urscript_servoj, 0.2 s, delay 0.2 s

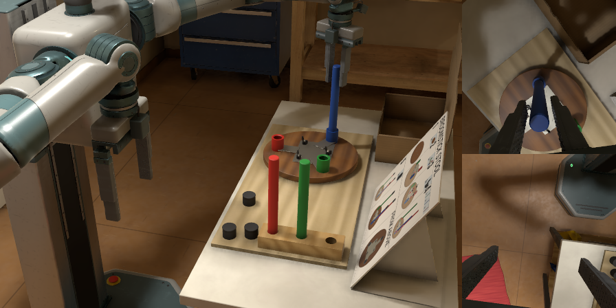R joints 99 81 -66 140 -63 109 -115, 331 -389 330, 0 0 -100, 2 100 0, 128. L joints 92 61 -84 96 92 -98 -85, 602 435 238, 0 0 -100, 87 -50 0, 38. Torso joints 661. Base. Camera 776 -1236 944, -25 83 -50, 96 27 -2
servoj([1.7258, 1.4155, -1.1496, 2.4431, -1.0996, 1.9017, -2.0033]) # right
rq_move(0) # right
servoj([1.6107, 1.0639, -1.4609, 1.6690, 1.6012, -1.7090, -1.4834]) # left
rq_move(180) # left
set_torso([0.661])
set_base([0.000, 0.000, 0.0000])

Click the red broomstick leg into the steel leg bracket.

servoj([1.6205, 1.0613, -1.4563, 1.6642, 1.6072, -1.7223, -1.4850]) # left
rq_move(164) # left
set_base([0.000, 0.000, -0.0003])
